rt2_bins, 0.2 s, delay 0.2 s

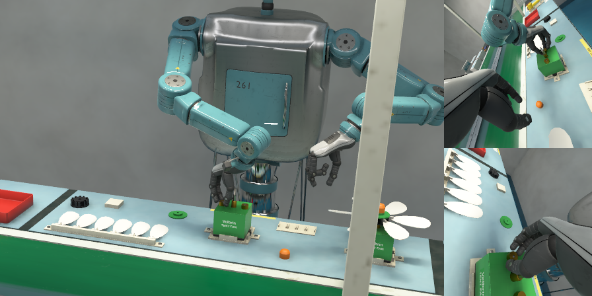R 371 -37 100, 0 -1 -100, -66 -75 0, 18, tips 15 30 124, 24 63 125, 6 63 125. L 407 232 204, 1 0 -100, -47 88 0, 16, tips 15 -25 124, 16 -68 125, 7 -44 74. Base. Camera 2046 339 810, -93 -21 -31, -24 97 5

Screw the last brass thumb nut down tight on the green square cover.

0 128 128 128 128 128 54 255 128 130 128 128 127 128 128 128 128 128 128 128 128 128 128 215 128 128 128 128 128 128 128 128 128 128 128 128
